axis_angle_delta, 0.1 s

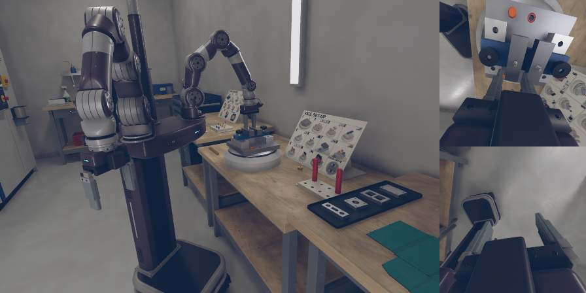R 269 -479 255, 0 0 -100, 0 -100 0, 94. L 265 428 220, -1 1 -100, 63 78 0, 39. Base. Camera 783 -824 537, -48 83 -30, 87 48 -6

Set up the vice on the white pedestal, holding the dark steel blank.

right position: 0.0 0.0 0.0
left position: -1.0 2.2 2.8; rotation: 0.02 0.00 1.00 2.9
base: 0.0 0.0 0.0
